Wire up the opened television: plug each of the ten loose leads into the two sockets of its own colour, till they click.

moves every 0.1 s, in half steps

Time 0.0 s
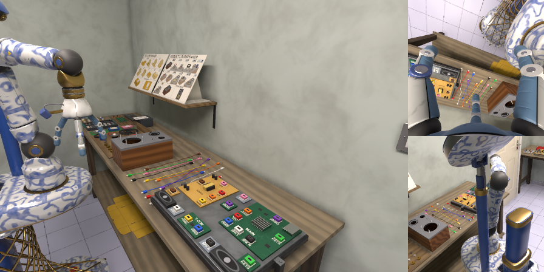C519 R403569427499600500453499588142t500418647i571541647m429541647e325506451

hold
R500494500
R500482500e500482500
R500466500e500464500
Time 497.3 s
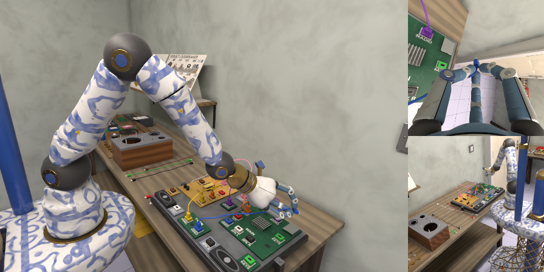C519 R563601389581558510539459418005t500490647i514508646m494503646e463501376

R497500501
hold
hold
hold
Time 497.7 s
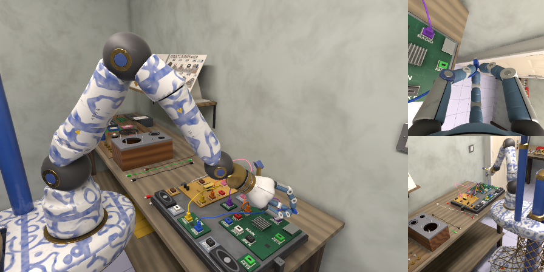C519 R563602390581558510539459418005t500491647i514508646m494503646e463501376

Ri496498500
hold
Ri496498500
Ri496497500
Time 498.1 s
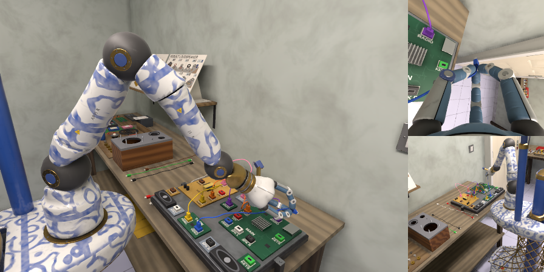C519 R563602390581558510539459418003t500491647i510506646m494503646e463501376

hold
Ri497498500
hold
hold
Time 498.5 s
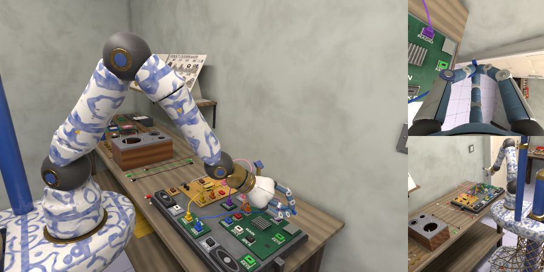C519 R563602390581558510539459418001t500490647i508504647m494503646e463501376

hold
hold
hold
R483500505
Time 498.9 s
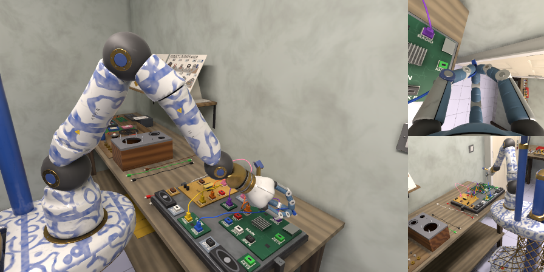C519 R563602390581558510539459418001t500490647i508504647m494503646e463501376

R466498511499500504500
R453496519493498512500
R446496525487494523500
R444496531482488538500
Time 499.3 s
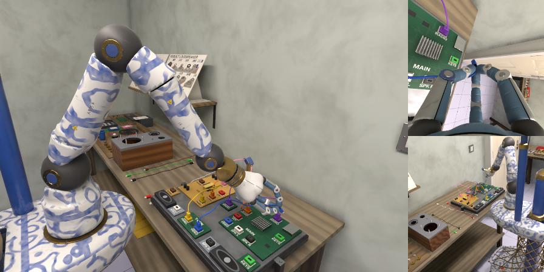C519 R555601392577563509543459420001t500490647i508504647m494503646e456496380

R443494539478484549500
R442492547478482554500
R441490551480480556500
R442494547480480556500
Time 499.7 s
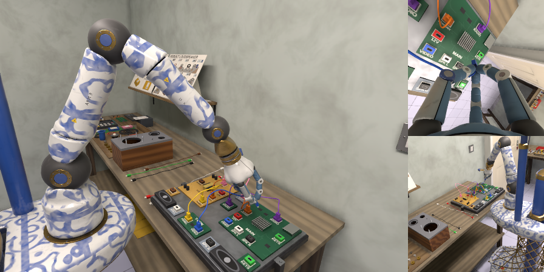C519 R539601403544590504569469434001t500490647i508504647m493503646e449493392

R446500544482480555500
R453516541486480550500
R461534532491484542500
R475546523495490526500
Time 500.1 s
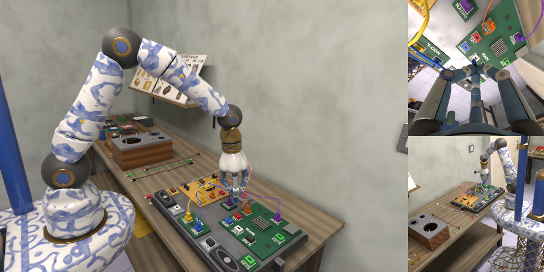C519 R528604411510599498585490448001t500490647i508504647m494503646e455497397

R487550512
R494542504501498503500
R497532501
R500518500500500500500
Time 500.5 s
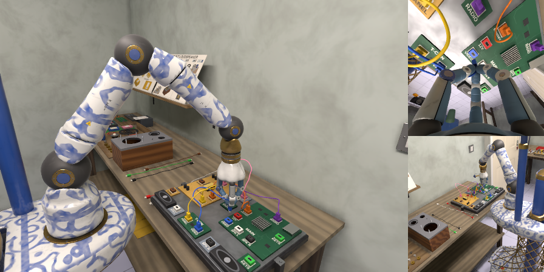C519 R526613412505600497586494450001t500490647i508504647m494503646e460500399

hold
hold
hold
R501510496514500503500
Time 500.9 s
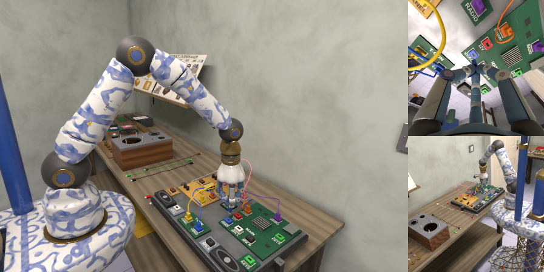C519 R526614412505600497586494450001t500490647i508504647m494503646e460501400

R501520492526500505500
R502522488530502506500
R502520490526502505500
R502516494516500502500
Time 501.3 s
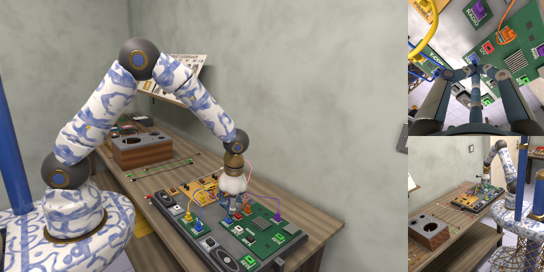C519 R526619411501599516586507449001t500490647i508504647m494503646e465502391

R501512496
R501506498
hold
hold
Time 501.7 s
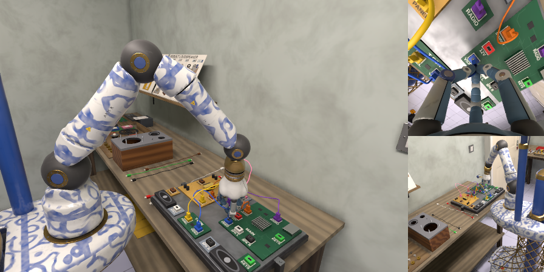C519 R526620411501598519586509449001t500490647i508504647m494503646e466503389

R500502500
R500506500
hold
R498504499
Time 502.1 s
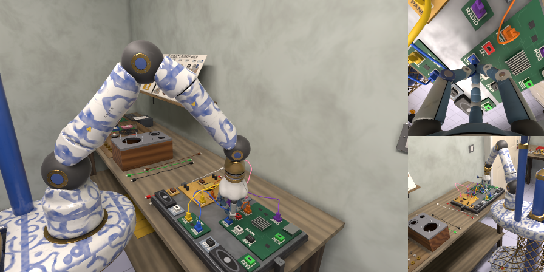C519 R526621411501598519586509449001t500490647i508504647m494503646e467504389

hold
R500502500
R501502498
R501502498
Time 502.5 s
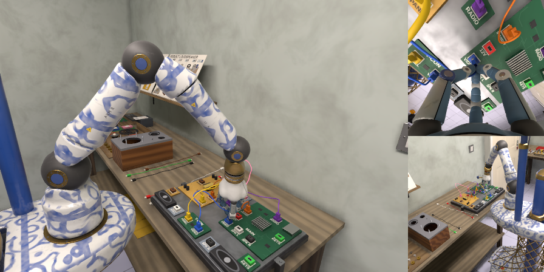C519 R526622411501598519586509449001t500490647i508504647m493503646e467504389

R501502498
R503502499500498500500
R504502499500486500500
R505502498500472500500
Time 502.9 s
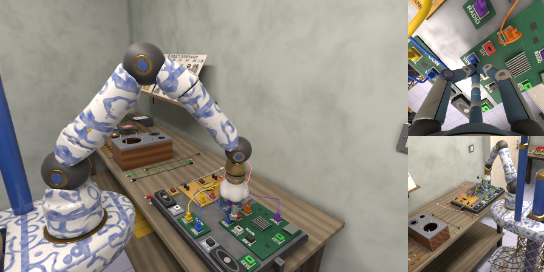C519 R527622410500598519589509456001t500490647i508504647m493503646e468504389

R505502498500468500500
R504502499500468500500
R504500499500472500500t500503499
R504500499500480500500t500504499
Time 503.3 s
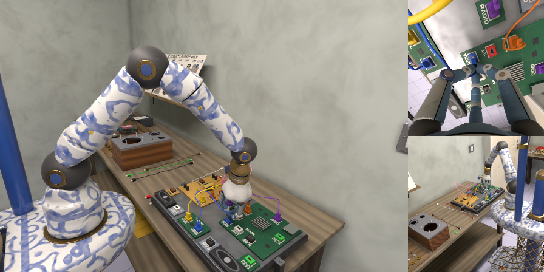C519 R528622410495598519597509477001t500491647i508504647m493504646e470506387

R502502501500490500500t500503499
R499504502498496499500
R495502507490502492500t500503498
R492502510480504484500t500504498
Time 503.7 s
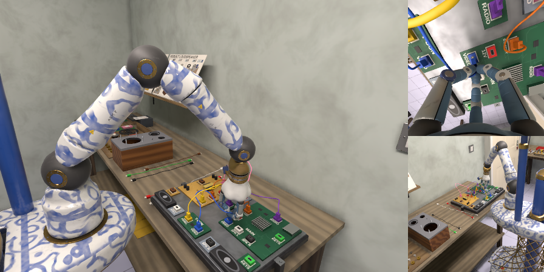C519 R527623410499599513598504478001t500491647i508505647m493504646e470506389

R490500511476504483500
R491500512476506483500t500505498
R491500512477506481500
R491502514475504480500
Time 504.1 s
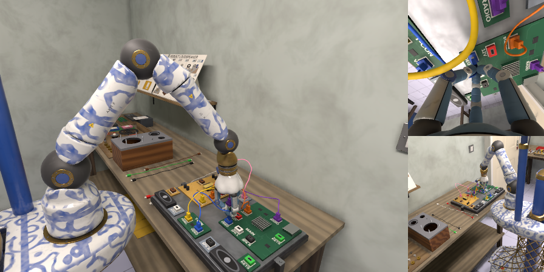C519 R526622412511599498596489476001t500492647i508506647m493504646e463502399

R491504514475504482500
R491504512479506486500t500503498
R499504504503504510500
R506504496523502530500t500502498
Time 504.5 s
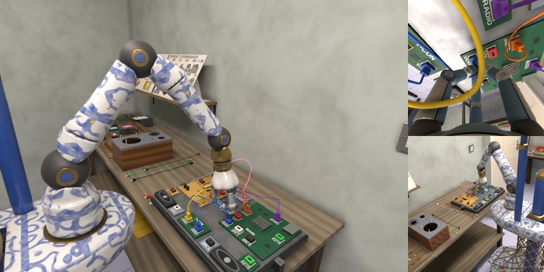C519 R525622414513599491595485474001t500492646i508506647m493504646e460502407

R507504492523500525500t500501499
hold
Rt500500501
R500502500
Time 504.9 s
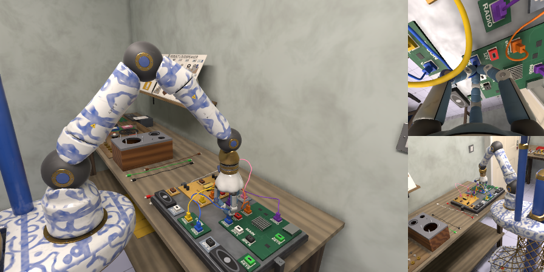C519 R525622413505600498596495474001t500492647i508506647m493504646e465504401

hold
hold
hold
hold
hold
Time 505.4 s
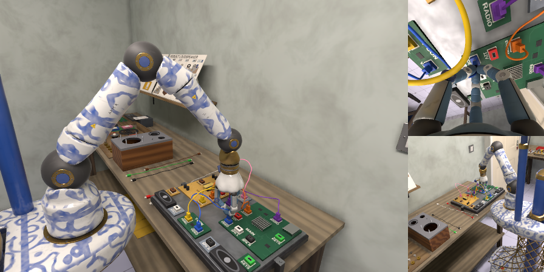C519 R525622413505600498596495474001t500492647i508506647m493504646e465504400

R500506500
R500510500
R500512500
R498514499t500501499
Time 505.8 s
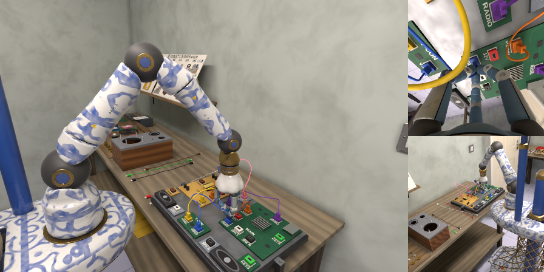C519 R525623413505600498596495474001t500492647i507505647m493504646e465504401

R498518499t500501498
R500518500t500501499
R501518498
R502522501t500502500m503499498
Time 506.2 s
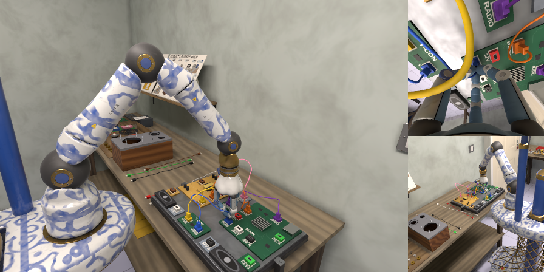C519 R525624413505600498596494474001t500491646i507505646m493504646e466504401

Rt500503501m504499498
Ri500498501m506498497
R503522499t500503502i500497502m507497497
Ri501495502m509496496
R504522499t500501502i499491500m508495496
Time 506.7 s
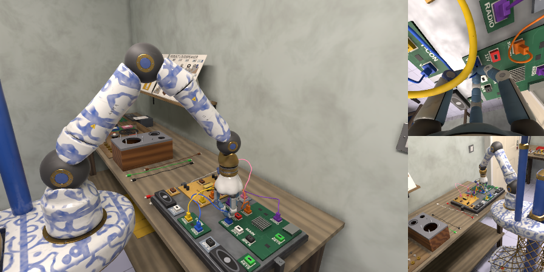C519 R525624413505600498596495474000t500493647i507506647m493505647e466504401

R503518499t500500501i499489499m509493494
R503512499i498489498
R500506500i500494498m505496496
R498502499i500498499m503499498
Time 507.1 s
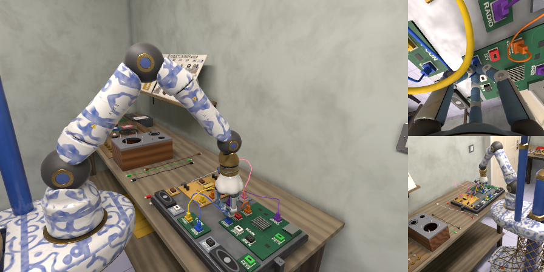C519 R525624413505600498596495474000t500492649i507504647m493503647e465504401

R498502499t500502499i500499499m502500498
R498502499t500501500m502500499
Ri500499500
hold
Rt500494500i505502500m495503500
hold
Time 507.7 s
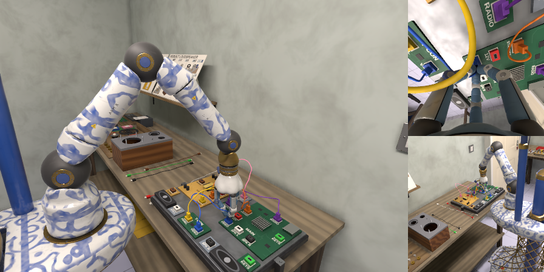C519 R525624413505600498596495474004t500490649i509506647m491505646e465504401

Rt500494499i505502500
Rt500494499i505502500m495503500
Rt500494499i505502500m495503500
Rt500494498i505502499m495503499
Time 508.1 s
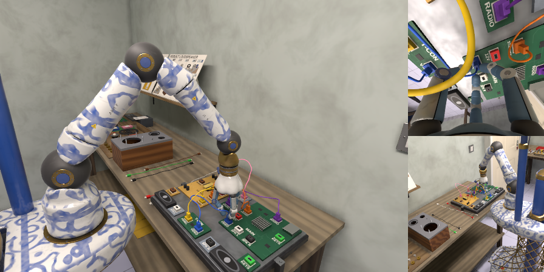C519 R525624413505600498596495474018t500482648i515509647m486508646e465504401

Rt500494498i505503499m495503499
Rt500494498i505503499m495503499
Rt500491500i506504500m493504501
Rt500489501i507504501m493504501
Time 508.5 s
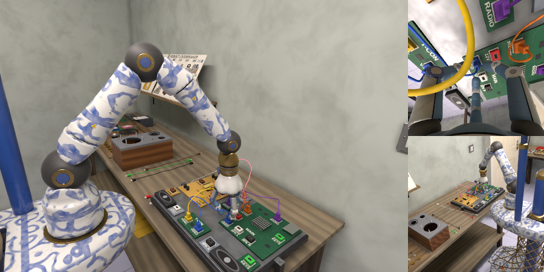C519 R525624413505600498596495474033t500474646i521512646m479512646e465504401

Rt500488501i508504501m492504501
Rt500488501i506503501m494503501
Rt500492500
hold
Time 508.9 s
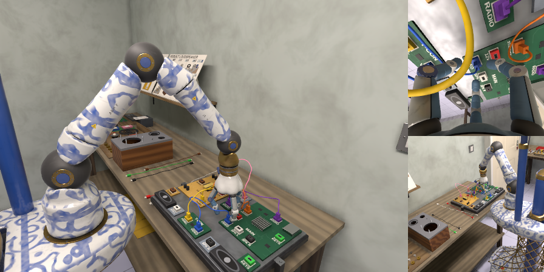C519 R525624413505600498596495474051t500462647i527515647m473515647e465504401

hold
R500480500
R500458500
R498442499
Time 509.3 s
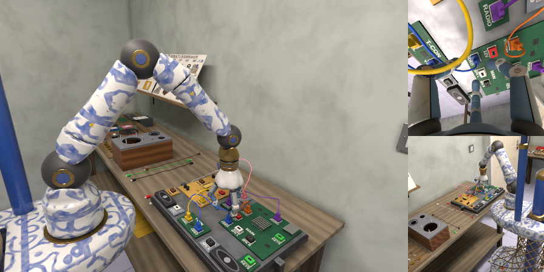C519 R525618413505600498596495474052t500461646i527516647m473516647e463502400

R498430499
R497414501
R491406507
R466422530499496502500
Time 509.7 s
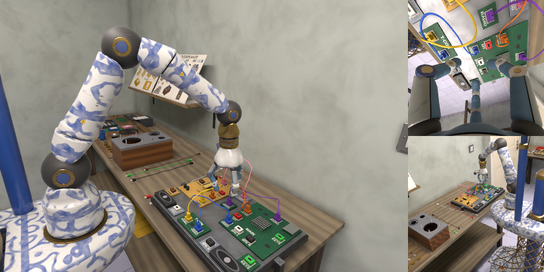C519 R524601414505600498596494474052t500461646i527516647m473516647e453496397

R437446556499492502500
R420472573499486502500
R412492579499482502500
R409500580499478502500
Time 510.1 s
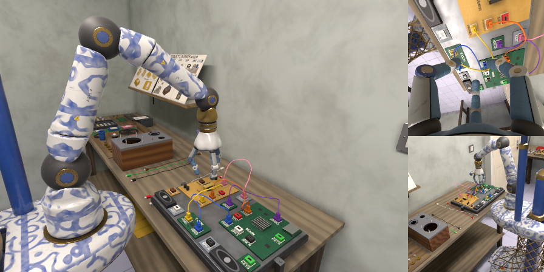C519 R507594428505600498598495483052t500461646i527516647m472516647e441491398

R409500582501474504500
R409500582501474504500
R409500582501474503500
R409500582501474503500
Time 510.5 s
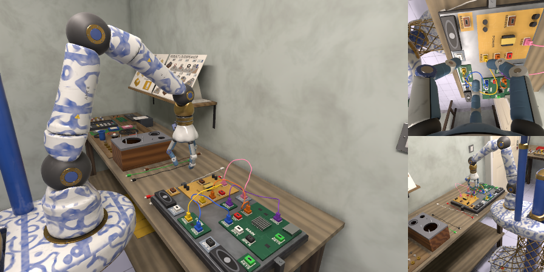C519 R484594448504600499600496505052t500461646i527516647m472516647e433489399

R409500580501474504500
R409502580501474504500
R409502580501474503500
R409500580501474503500
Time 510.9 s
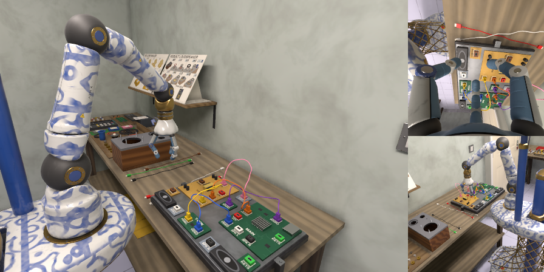C519 R464594465503600499597498525052t500461646i527516647m472516647e430489403

R411498581501474503500
R411500581501474503500
R409500580501474503500e507514541
R409504580501472503500
